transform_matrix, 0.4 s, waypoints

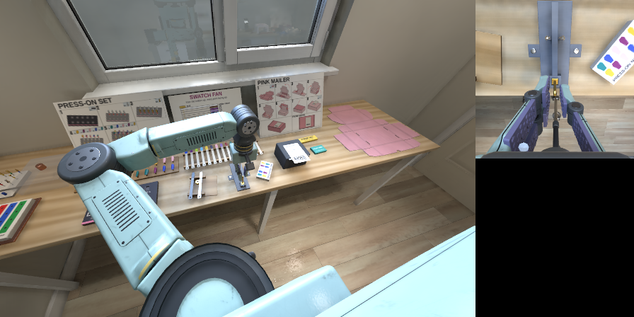R 579 -180 85, 0 0 -100, -10 -100 0, 14. Base. Camera 230 -28 589, 63 -24 -74, -35 -94 0
matrix: 0.995 -0.097 0.004 0.579 -0.097 -0.995 -0.003 -0.180 0.004 0.003 -1.000 0.085; gripper: 0.014
base: 0.000 0.000 0.000

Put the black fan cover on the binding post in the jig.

matrix: 0.995 -0.096 0.003 0.595 -0.096 -0.995 -0.002 -0.118 0.003 0.002 -1.000 0.108
